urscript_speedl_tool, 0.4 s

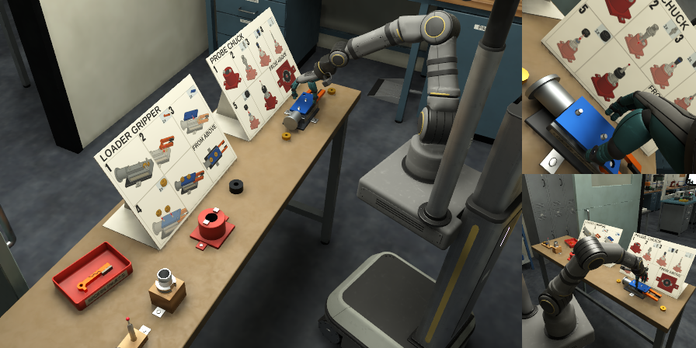R 153 980 1471, 0 100 0, -89 0 45, 58, tips 12 2 105, 18 73 105, 3 73 105. Base. Camera 1048, 0 67 74, 100 -1 0

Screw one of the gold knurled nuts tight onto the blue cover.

speedl(in_tool([-0.190, -0.046, -0.053, 0.00, -0.01, 0.02]), a=5)
rq_move(90)
set_thumb([0.000, 0.013, 0.000])
set_index([0.000, -0.006, 0.000])
set_middle([0.000, -0.003, 0.000])
set_base([0.000, 0.000, 0.000])
